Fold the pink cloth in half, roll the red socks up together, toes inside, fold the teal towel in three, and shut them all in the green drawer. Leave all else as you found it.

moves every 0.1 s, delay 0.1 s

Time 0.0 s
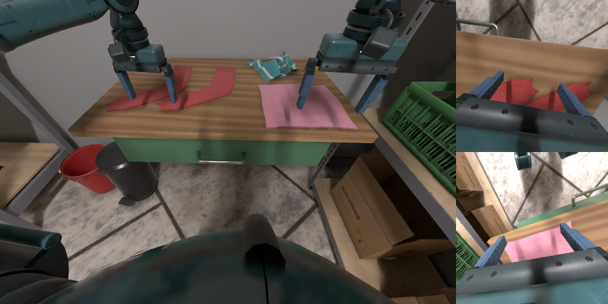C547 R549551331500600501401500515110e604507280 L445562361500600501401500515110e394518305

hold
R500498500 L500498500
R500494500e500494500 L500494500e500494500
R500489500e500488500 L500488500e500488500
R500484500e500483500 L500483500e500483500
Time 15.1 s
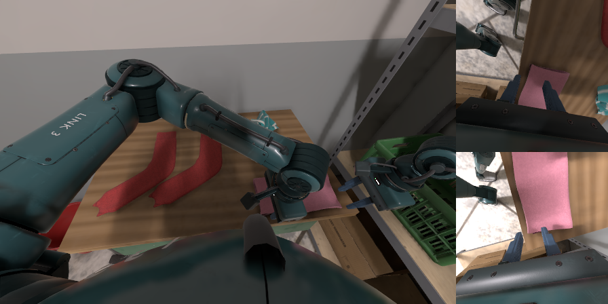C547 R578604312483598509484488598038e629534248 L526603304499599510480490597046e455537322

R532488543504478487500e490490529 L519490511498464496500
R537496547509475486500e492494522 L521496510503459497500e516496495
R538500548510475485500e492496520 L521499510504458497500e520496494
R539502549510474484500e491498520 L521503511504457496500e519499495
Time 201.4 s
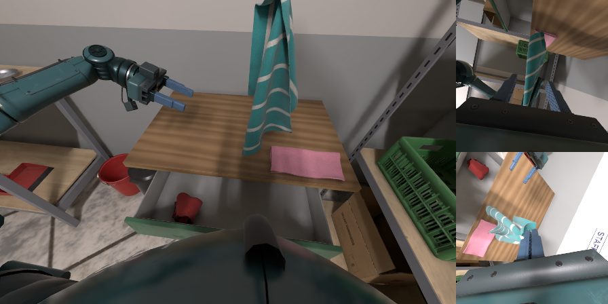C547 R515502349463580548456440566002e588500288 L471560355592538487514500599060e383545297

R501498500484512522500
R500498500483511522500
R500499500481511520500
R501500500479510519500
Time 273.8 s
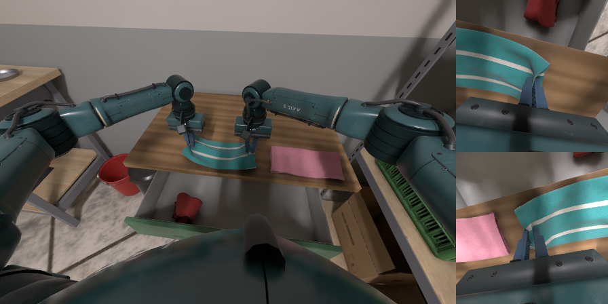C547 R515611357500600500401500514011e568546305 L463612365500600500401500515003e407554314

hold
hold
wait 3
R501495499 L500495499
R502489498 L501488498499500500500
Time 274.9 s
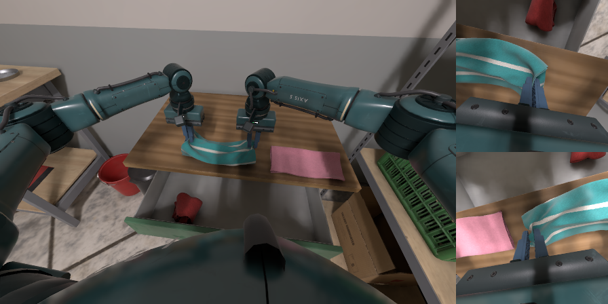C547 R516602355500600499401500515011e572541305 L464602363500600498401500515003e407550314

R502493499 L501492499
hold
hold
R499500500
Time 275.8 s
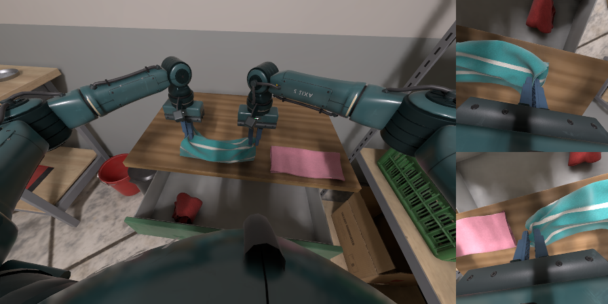C547 R517599354499600499401499515011e572540304 L464599363500600498401500515003e406549315

R507483489499500500500 L504482489e497491500
R511480481 L508479481499500500500e497490500
R516483470498500500500 L513484471e496493499
R519491462 L517491463
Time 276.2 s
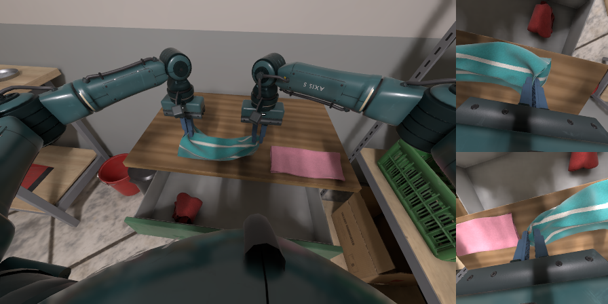C547 R520592349499600499401500515011e581536302 L467592356500600498401500515003e405546314

R521499458498500500500 L520498459498500501500
R521504457498500500500 L521503458
R521508458497500500500 L521507459498500500500
R520510460 L520509460
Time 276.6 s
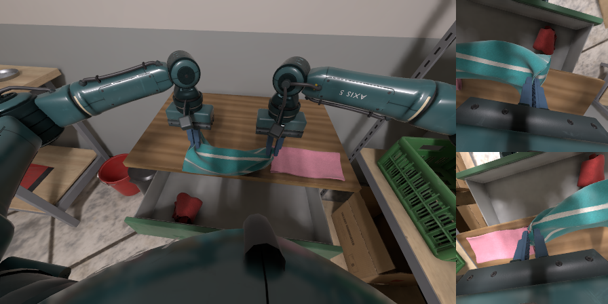C547 R529591331499600497401500515011e596537294 L475592339499600496401500515003e406548314

R519513462 L519512463
R518516465498500500500 L518515466499500500500
R514521473 L514521474
R510527482 L510526482
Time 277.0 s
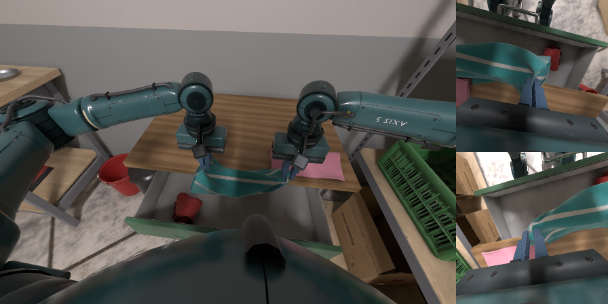C547 R537597315499600495401500515011e607540286 L483597323499600495401500514003e410553315

R506531488 L506530489
R504531492 L504531493e502511498
R503531496 L502531496
R502530499 L501530498
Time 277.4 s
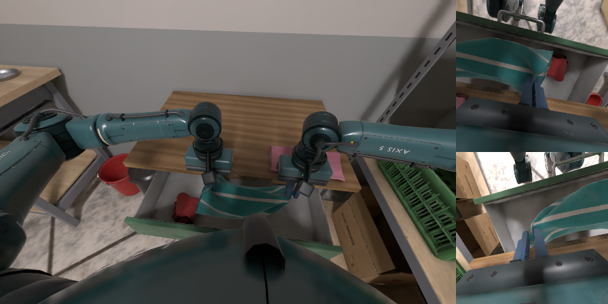C547 R540610311499600494401500515011e608547283 L486610319499600495401500514003e411558314

R501529500 L501529499
R500529499 L500528500
R500526499 L500525500
R500523500 L500523500
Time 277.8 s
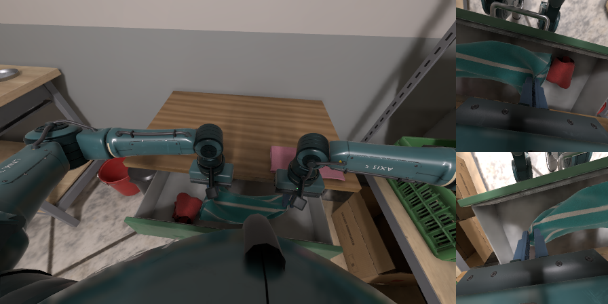C547 R540623310499600494401500515011e607553283 L486623318499600495401500515003e411564313

R500520500 L500521500
R500519500e497506501 L500519500
R501518500 L500518500
R501518500 L500518500
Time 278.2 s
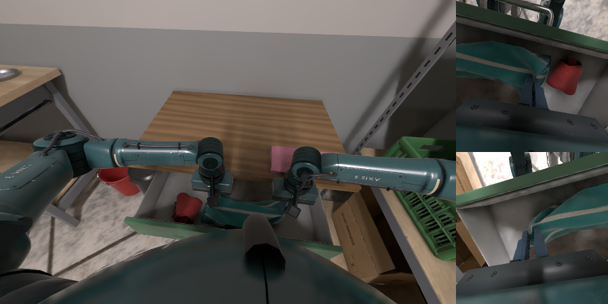C547 R540632311499600494401500515011e606556283 L486632318499600495401500515003e412568311

R500518499 L500518500
R500518500 L500517500
R500517500 L500517500
R500516500 L500516499
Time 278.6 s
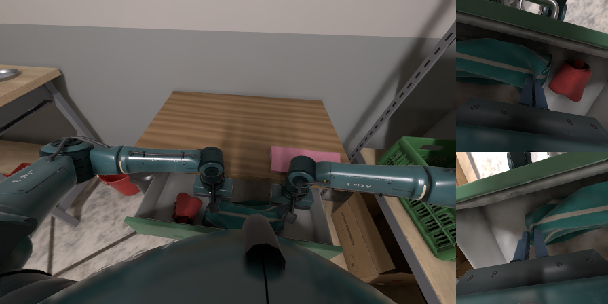C547 R540640310499600494401500515011e605560283 L486640319499600495401500515003e413572310

R500512500 L500512500
R501508500 L500508500
R500504500 L500504500
hold
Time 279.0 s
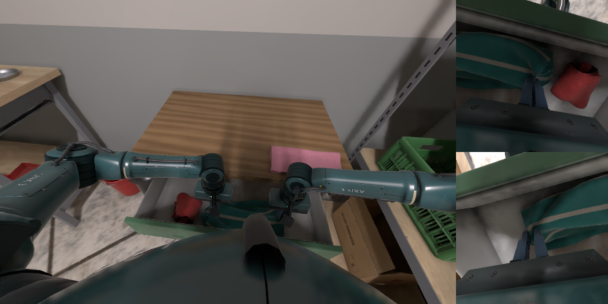C547 R540645311499600494401500515011e604562283 L486645318499600495401500515003e414573309

R500500500
hold
hold
hold
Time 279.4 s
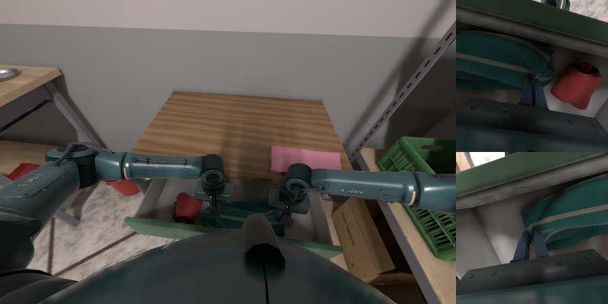C547 R540645310499600494401500515011e604562283 L486645318499600495401500515003e414573309

hold
R500493501501500499500 L500493501
R500485501 L500485502
R500474502 L500474502e496486506
R500465503501500500500 L500465503e495482507
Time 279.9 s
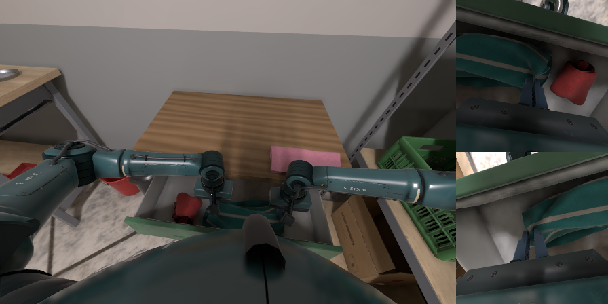C547 R540638311500600495401500515011e605559283 L486638319499600495401500515003e413570310

R500459505 L499459505501500500500e495481507
R499457505501500500500 L499457505e494481506
R497455506 L497455506501500500500e495479506
R496453508501500499500 L496454508501500500500
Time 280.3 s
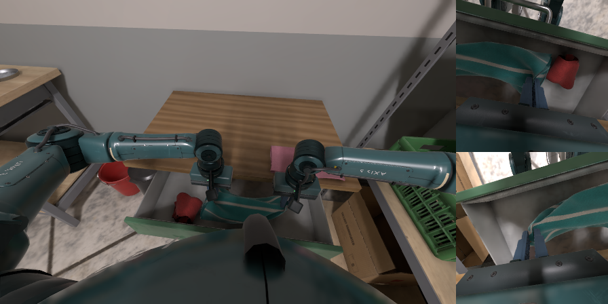C547 R540620313500600498401500515011e607550284 L485620321500600497401500515003e410562313

R494453509502500499500 L495454509501500500500
R493453510502500500500 L494454510502500500500
R490456511502500500500 L490456511502500500500
R485459511502500500500e488478512 L486459512502500500500
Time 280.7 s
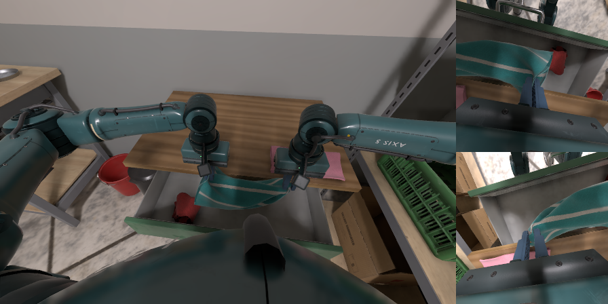C547 R537600317500600501401500515011e606541287 L483600325500600499401501515003e408552315

R479463512503500499500 L480464513503500500500
R475467514503500499500 L475468513504500500500
R472471514503499500500 L472471513504500500500
R471473514504500500500 L472473514503500500500
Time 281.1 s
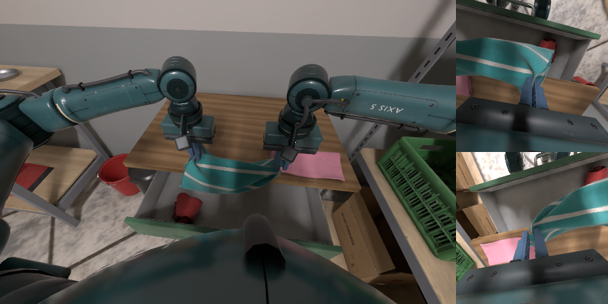C547 R527585322501600505401500514011e597533294 L472585331501600504401500515003e400545311

R472478514505500499500 L473478514503500500500
R474484513504500499500 L475484513504500500500
R481490510503500500500 L481490510
R488495506 L487495506502500500500
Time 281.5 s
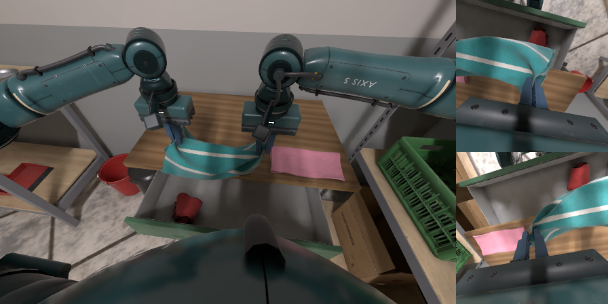C547 R516578328502599510401501514011e586529299 L462578336502600509401500515003e392542306

R495498503 L494498503
hold
hold
hold
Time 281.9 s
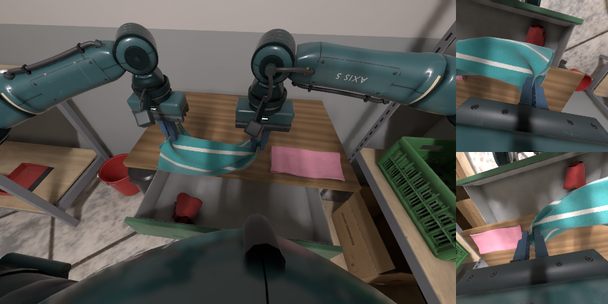C547 R515577328502599511401500514011e585528299 L460577337502599510401500515003e391542305

hold
hold
hold
hold
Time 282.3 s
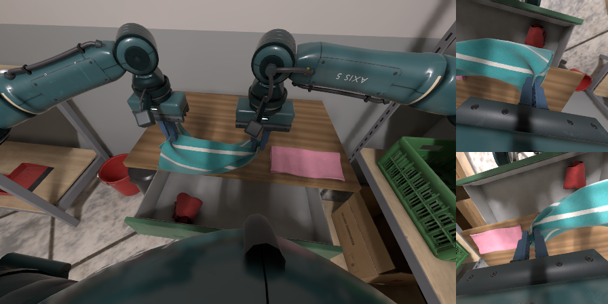C547 R515577328502599511401500514011e585528299 L460577337502599510401500515003e391542305

hold
hold
hold
hold
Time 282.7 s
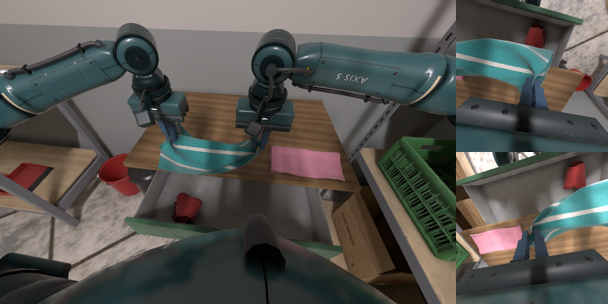C547 R515577328502599511401500514011e585528299 L460577337502599510401500515003e391542305

hold
hold
hold
hold
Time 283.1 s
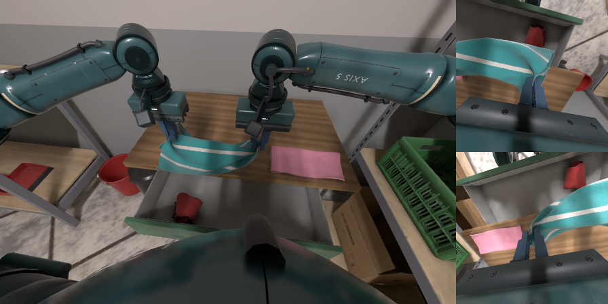C547 R515577328502599511401500514011e585528299 L460577337502599510401500515003e391542305

hold
hold
hold
hold
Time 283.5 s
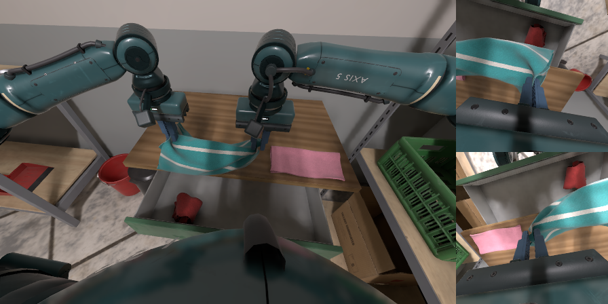C547 R515577328502599511401500514011e585528299 L460577337502599510401500515003e391542305

hold
hold
hold
R500503506501500500500 L500503505
R501507513502500499500 L501507512501500500500
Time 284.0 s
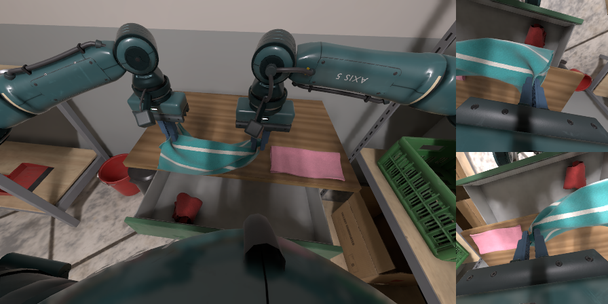C547 R515577329502599511401500514011e585529300 L460577337502599510401500515003e391542306

R503514522502500499500 L502514521503500500500e504502503
R504519529503500500500 L503519527504500499500
R504523532504500500500 L504521530504500499500
R504524532504500500500 L504524531504500500500
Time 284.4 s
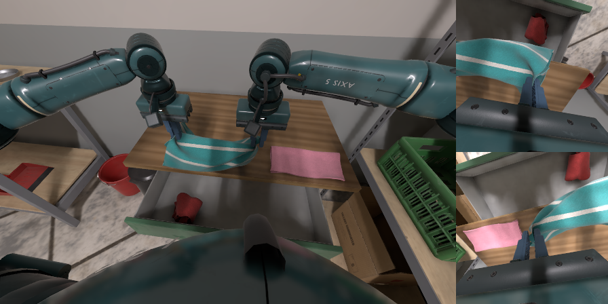C547 R516584339502599514401500515011e583533301 L461584347502599514401500515003e393544307

R504524532504500499500 L503525531504500500500
R504523531504500499500 L503524531504500499500
R504522530504500499500 L503522530503500499500
R504520529504500500500 L504520528503500499500
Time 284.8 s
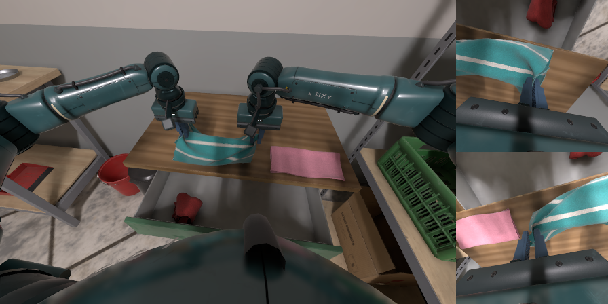C547 R517594352503598519401501515011e579538303 L463594360503598519401500515003e398549310

R504516527504500500500 L504517526504500500500
R504513524504500500500 L503513525504500500500
R503511522503500499500 L504511523503500499500
R503510521503500499500 L503511521502500499500e511502506
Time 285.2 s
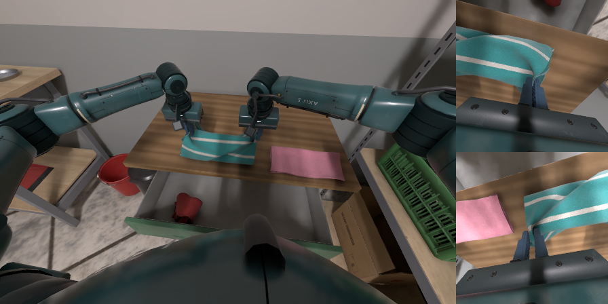C547 R519601364504597524401500515011e574541304 L464601371503597523401500515003e403552312

R503507516 L502508516502500500500e507499504
R502504510 L502504511502500500500
R501502505
R500501502501500500500
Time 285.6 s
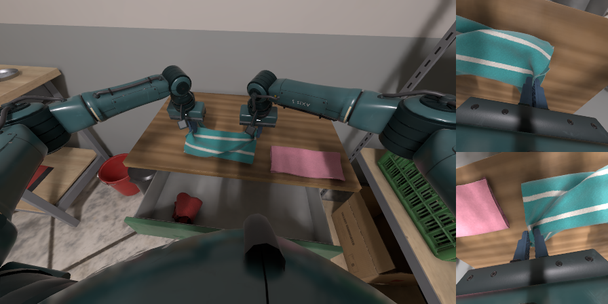C547 R520604370504597525401501515011e572542304 L465604378504597525401500515003e406551314

L500500500
hold
hold
hold
R500502499 L500503499
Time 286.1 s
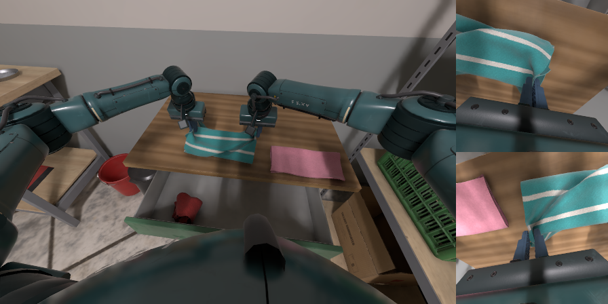C547 R520604370504596526401500515011e572542304 L465604378504597525401500515003e406551314

R500506498499499501500 L500506499
R499511497 L500511498
R499514496498500500500 L500514496499500500500
R499516494497500500500 L499516494497500500500
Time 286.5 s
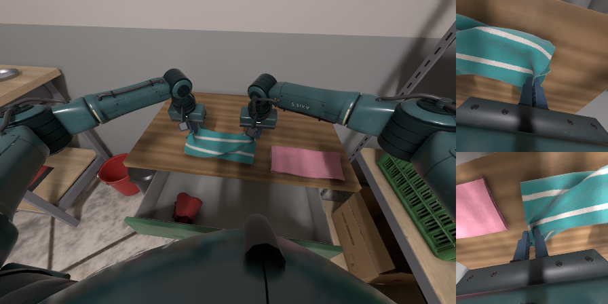C547 R520607369503597525401500514011e572545304 L465607377504597525401500515003e406553313

R499516492497500501500 L499516493496500500500
R499515491496500501500 L499515492496500501500
R499514492495500501500 L499514491496500501500
R498513492495500501500 L499513492496500501500
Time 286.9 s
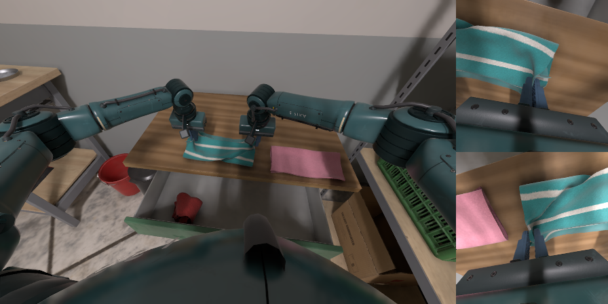C547 R519614366502598520401500514011e571548304 L465614374503598520401500515003e406556313

R499512493496500500500 L499512493495500501500
R499508495497500500500 L500508495
R500505497498500500500 L500505497498500500500
hold
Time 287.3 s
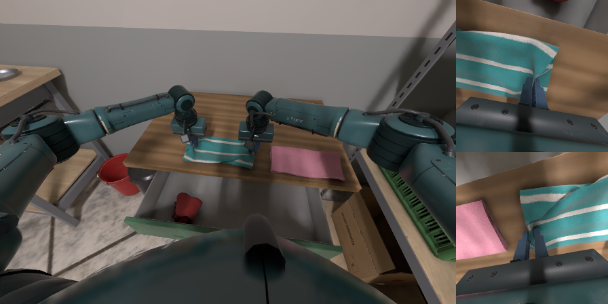C547 R519618363502599514401500514011e571550304 L465618371502599515401500515003e407557313

hold
R500500500
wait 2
R500500502 L500500502
R501500505501500500500 L500500503501500500500
